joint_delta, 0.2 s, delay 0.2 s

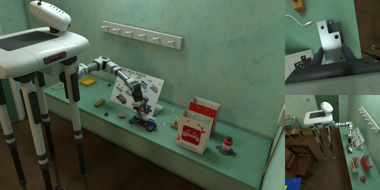R joints -9 86 102 117 107 61 -21, 517 -410 843, 0 -37 -93, -100 1 -1, 59. Torso joints 664. Base. Camera -727 -1129 1834, 75 44 -50, 53 -85 4

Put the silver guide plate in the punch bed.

R500498502498499499502490 B500500500
